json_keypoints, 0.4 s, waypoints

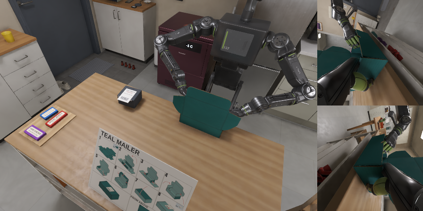R 504 -124 874, 63 4 -77, 1 100 6, 5, tips 15 42 124, 20 62 125, 4 63 124, -12 64 120, -27 76 109. L 501 126 873, 55 -3 -84, 0 100 -4, 6, tips 14 -42 123, 21 -62 124, 4 -63 125, -13 -63 121, -27 -66 109. Base. Camera 1264 99 1702, -62 -33 -71, -50 87 3
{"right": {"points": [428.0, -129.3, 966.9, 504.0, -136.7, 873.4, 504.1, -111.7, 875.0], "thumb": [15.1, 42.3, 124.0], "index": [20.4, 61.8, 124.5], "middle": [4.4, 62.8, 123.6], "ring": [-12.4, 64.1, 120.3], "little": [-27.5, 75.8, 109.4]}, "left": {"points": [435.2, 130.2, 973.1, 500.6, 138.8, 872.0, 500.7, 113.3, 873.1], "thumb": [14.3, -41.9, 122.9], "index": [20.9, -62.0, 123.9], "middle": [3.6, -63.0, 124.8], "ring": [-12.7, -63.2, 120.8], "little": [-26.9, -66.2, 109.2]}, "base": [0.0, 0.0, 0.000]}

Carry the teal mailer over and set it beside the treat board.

{"right": {"points": [427.0, -129.7, 960.4, 503.2, -133.9, 867.2, 503.2, -113.9, 868.5], "thumb": [21.0, 58.1, 117.7], "index": [20.2, 57.2, 123.3], "middle": [3.8, 58.4, 122.0], "ring": [-11.8, 61.9, 119.8], "little": [-27.4, 75.9, 109.4]}, "left": {"points": [426.3, 128.6, 957.4, 501.9, 133.0, 863.7, 501.7, 112.7, 864.8], "thumb": [15.3, -53.1, 118.7], "index": [20.4, -57.4, 122.8], "middle": [3.7, -62.1, 124.1], "ring": [-12.3, -62.2, 120.4], "little": [-27.0, -66.6, 109.1]}, "base": [0.3, 0.0, 0.000]}
